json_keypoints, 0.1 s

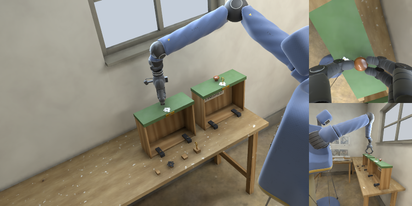R 842 64 316, 0 0 -100, 76 -65 0, 26, tips 0 -27 158, 15 23 160, -15 22 160. Base. Camera -236 947 1268, 65 -50 -57, -68 -72 -15
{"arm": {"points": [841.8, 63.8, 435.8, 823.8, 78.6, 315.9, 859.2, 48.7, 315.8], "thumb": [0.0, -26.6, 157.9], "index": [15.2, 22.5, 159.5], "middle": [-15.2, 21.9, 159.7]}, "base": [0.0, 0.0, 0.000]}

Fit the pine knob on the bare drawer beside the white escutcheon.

{"arm": {"points": [844.1, 67.2, 433.9, 832.0, 77.2, 313.9, 856.0, 56.8, 313.9], "thumb": [0.0, -8.7, 149.0], "index": [15.2, 7.7, 152.6], "middle": [-15.2, 6.1, 152.0]}, "base": [-0.1, -0.1, 0.000]}
